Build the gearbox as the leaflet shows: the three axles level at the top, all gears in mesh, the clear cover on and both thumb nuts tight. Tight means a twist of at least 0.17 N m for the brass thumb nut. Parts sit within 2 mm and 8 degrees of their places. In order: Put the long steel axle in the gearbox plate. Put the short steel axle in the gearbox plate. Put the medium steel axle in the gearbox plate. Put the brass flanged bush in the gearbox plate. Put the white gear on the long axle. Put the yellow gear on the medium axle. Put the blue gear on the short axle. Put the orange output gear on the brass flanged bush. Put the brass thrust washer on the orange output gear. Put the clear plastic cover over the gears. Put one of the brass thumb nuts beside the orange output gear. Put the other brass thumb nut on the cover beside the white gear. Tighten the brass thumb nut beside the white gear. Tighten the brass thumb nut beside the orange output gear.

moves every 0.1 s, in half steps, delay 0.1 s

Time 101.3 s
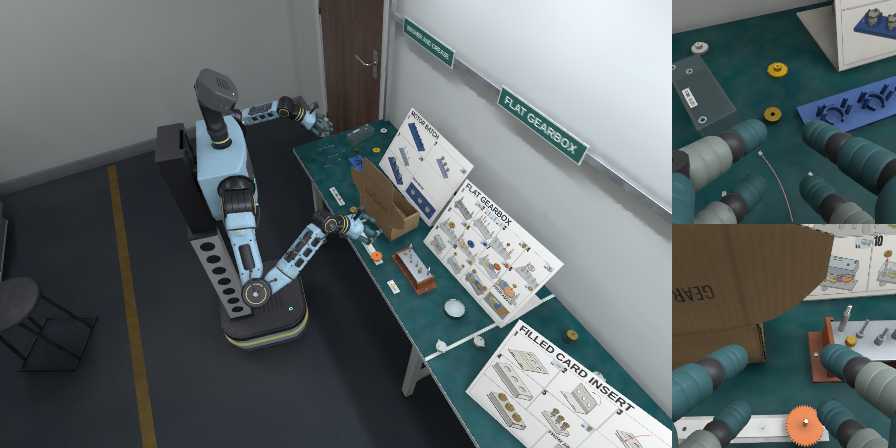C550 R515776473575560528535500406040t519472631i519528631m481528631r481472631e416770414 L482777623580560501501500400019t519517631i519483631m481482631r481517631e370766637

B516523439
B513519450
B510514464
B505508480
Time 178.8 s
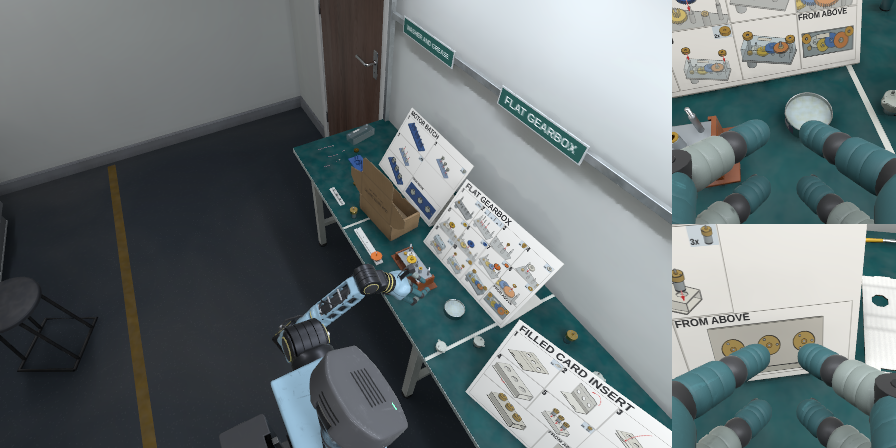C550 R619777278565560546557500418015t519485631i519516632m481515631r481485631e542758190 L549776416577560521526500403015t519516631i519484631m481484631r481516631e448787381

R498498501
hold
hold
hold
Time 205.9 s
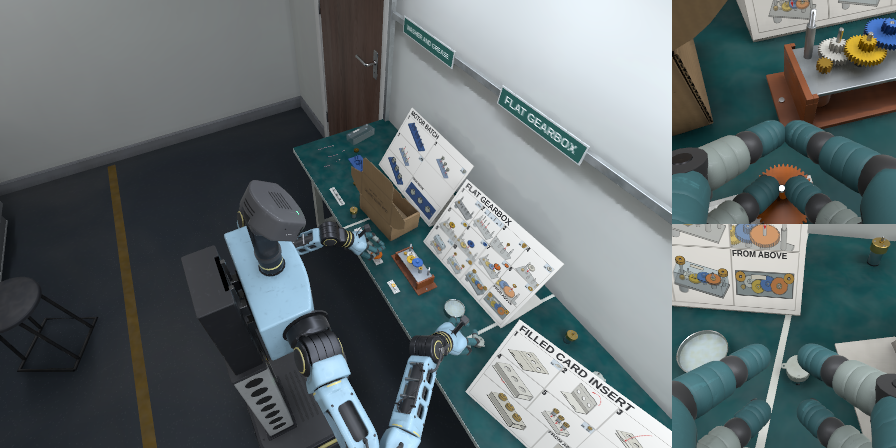C550 R578776378565560546558500418014t519485631i519515631m481515631r481484631e506742285 L523798472579559514517500401000t519507631i519493630m481490631r481508631e408793462

L543420424500510500500e598516490
L555428401500512500500e610514476
L560440391500512500500e611508465
L554460399500510500500e592502465
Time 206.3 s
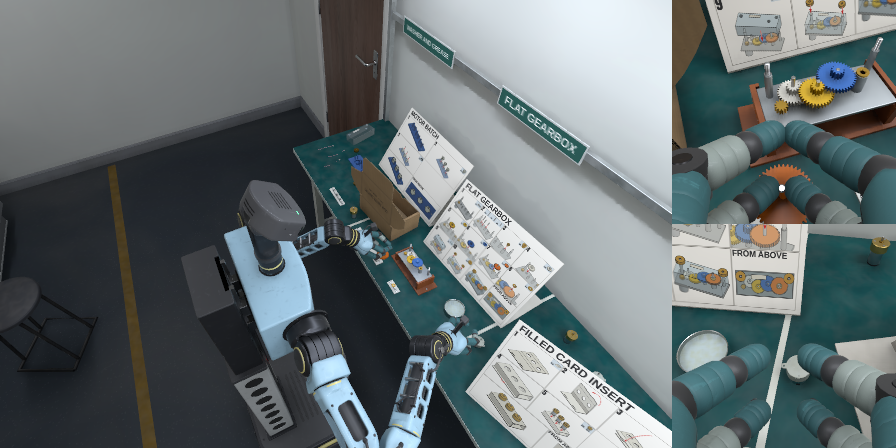C550 R578777378566560546557500418014t519485631i519515631m481515631r481484631e506742285 L528787462580560511513500401000t519507631i519493630m481490631r481508631e420796461

L543474417
L526486448
hold
L503496489
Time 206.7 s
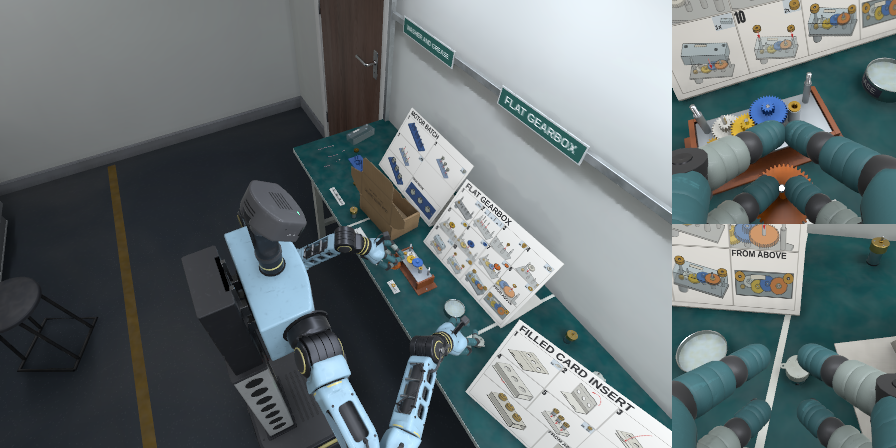C550 R578777378565560546558500418014t519485631i519515631m481515631r481484631e506742285 L536782449580560508509501400000t519507631i519493630m481490631r481508631e433796455

hold
hold
hold
L530500503500504500500
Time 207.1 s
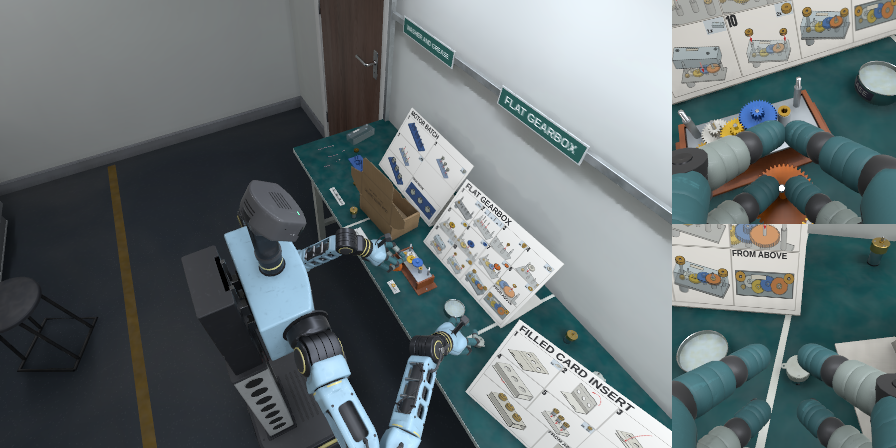C550 R578776378565560546558500418014t519485631i519515631m481515631r481484631e506742285 L537782447580560507509500400000t519507631i519493630m481490631r481508631e434796455

L564502505503506501500
L600506506505510503500
L615510506508512504500
L600514506e579474513
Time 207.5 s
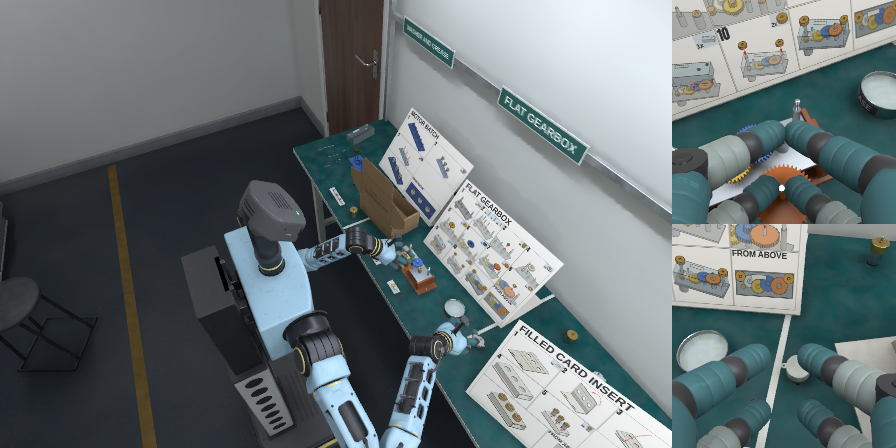C550 R578776378566560546558500418014t519485631i519515631m481515631r481484631e506742285 L547783448579561505505502400000t519507631i519493630m481490631r481508631e440794455

L573512506504506501500
L539510504
L518504503502502499500
hold
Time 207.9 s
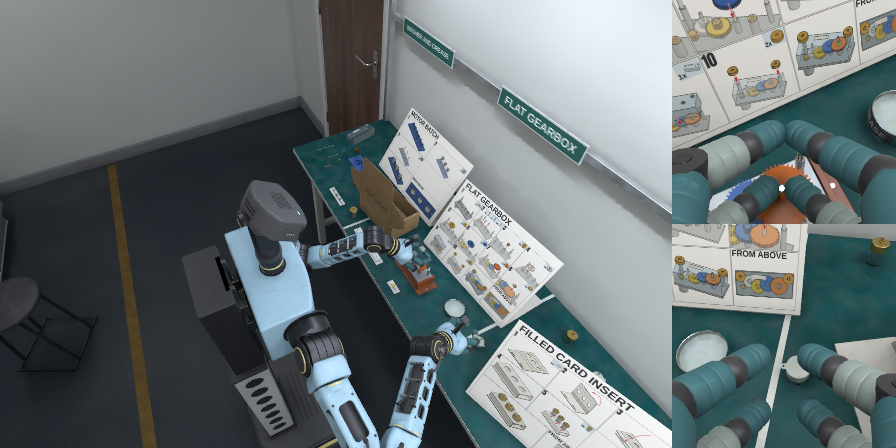C550 R578777378565560546558500418014t519485631i519515631m481515631r481484631e506742285 L559785448579562504502504400000t519507631i519493630m481490631r481508631e451791457

hold
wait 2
L498500501
L498502501
L498506501
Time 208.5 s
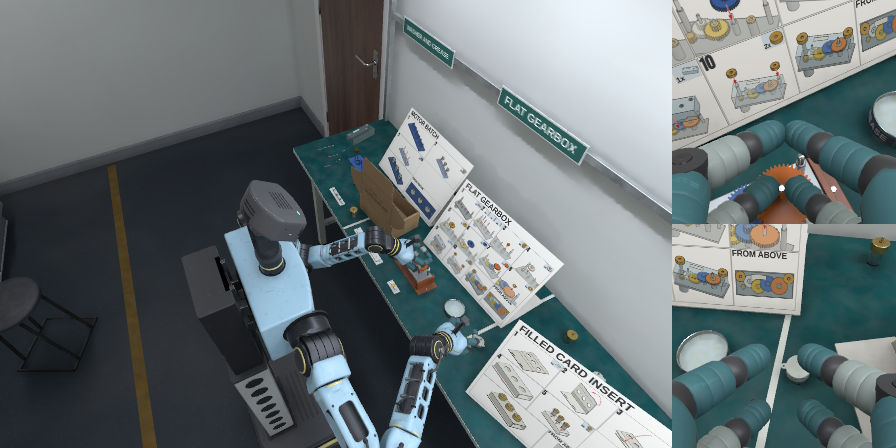C550 R578777378565560546558500418014t519485631i519515631m481515631r481484631e506742285 L560785448579561504502505400000t519507631i519493630m481490631r481508631e452791457

L496508501
hold
hold
hold
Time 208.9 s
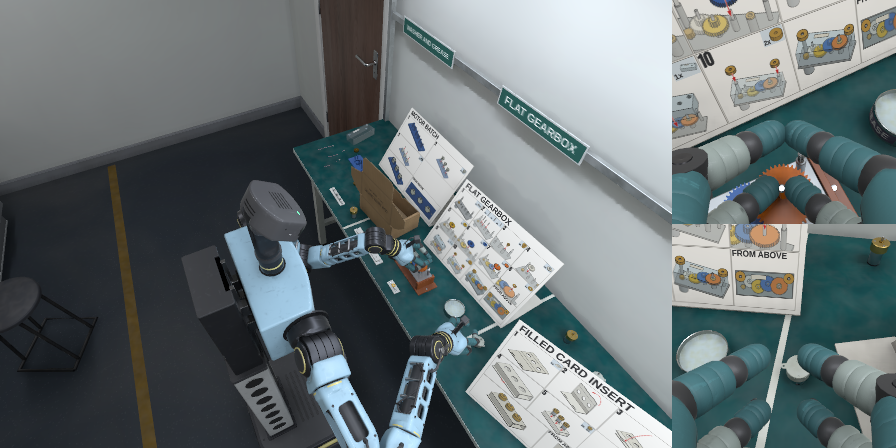C550 R578777378565560546558500418014t519485631i519515631m481515631r481484631e506742285 L560786448579561504502505400000t519507631i519493630m481490631r481508631e451791457

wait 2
L498502501
L497504499
L497506499
hold
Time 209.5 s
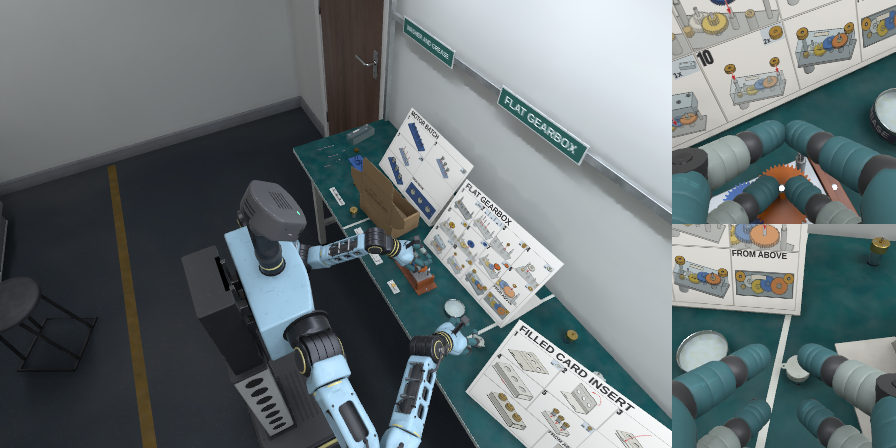C550 R578777378565560546558500418014t519485631i519515631m481515631r481484631e506742285 L560787448579562504502505400000t519507631i519493630m481490631r481508631e451791457

L498500501
hold
hold
hold
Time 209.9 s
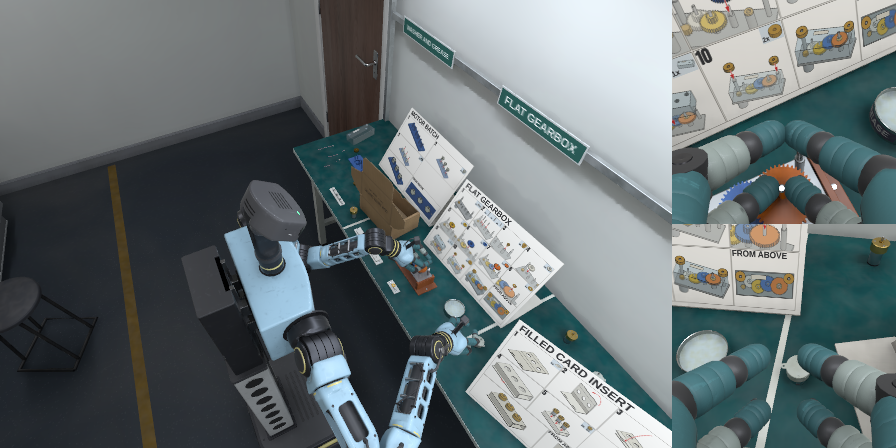C550 R578777378565560546558500418014t519485631i519515631m481515631r481484631e506742285 L560787448579562504502505400000t519507631i519493630m481490631r481508631e450791457

hold
hold
L499498503
hold
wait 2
